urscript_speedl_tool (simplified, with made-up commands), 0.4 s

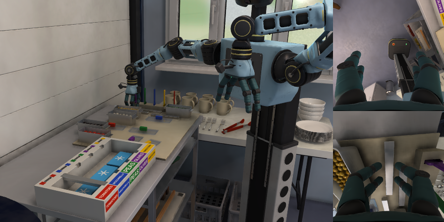R -193 572 1800, 0 100 0, 39 0 92, 26, tips 19 -21 131, 19 21 131, -19 21 131, -19 -21 131. L 219 280 937, 0 100 0, -53 0 85, 112, tips 19 66 131, 19 -66 131, -19 -66 131, -19 66 131. Base. Camera 619, 0 32 95, 100 -1 0

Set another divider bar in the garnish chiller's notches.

right: speedl(in_tool([-0.001, -0.001, 0.049, 0.00, 0.00, 0.00]), a=5)
right: rq_move(195)
right: set_thumb([0.000, 0.000, 0.000])
right: set_index([0.000, 0.000, 0.000])
right: set_middle([0.000, 0.000, 0.000])
right: set_ring([0.000, 0.000, 0.000])
left: speedl(in_tool([0.000, 0.000, 0.000, 0.00, 0.00, 0.00]), a=5)
left: rq_move(0)
left: set_thumb([0.000, 0.000, 0.000])
left: set_index([0.000, 0.000, 0.000])
left: set_middle([0.000, 0.000, 0.000])
left: set_ring([0.000, 0.000, 0.000])
set_base([0.000, 0.000, 0.000])
